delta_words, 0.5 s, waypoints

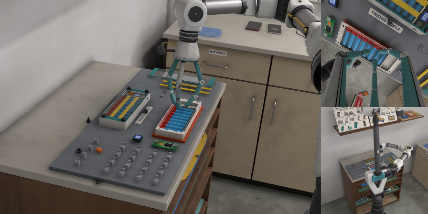R 110 693 1483, -4 99 -12, 29 13 95, 31, tips 0 -23 200, 19 11 199, -18 11 199. Base. Camera 757, 3 43 90, 100 -7 0

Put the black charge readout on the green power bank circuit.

R left 122 down 1 near 164 tipaway 7 tipright 2 open 4t500499500i502501500m498501500 B500500500
